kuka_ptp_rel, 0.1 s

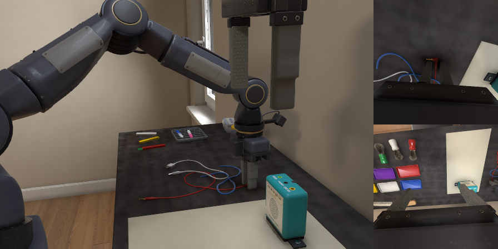R joints -33 33 7 72 -19 89 42, 446 8 315, 0 0 -100, 0 100 0, 110. L joints 27 53 17 67 -38 60 -170, 575 381 12, 0 -1 -100, 15 -99 1, 18. Torso joints 495. Camera 310 -333 379, 16 95 -28, 98 -18 -5

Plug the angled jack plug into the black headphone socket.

L: GRIP(1.6)
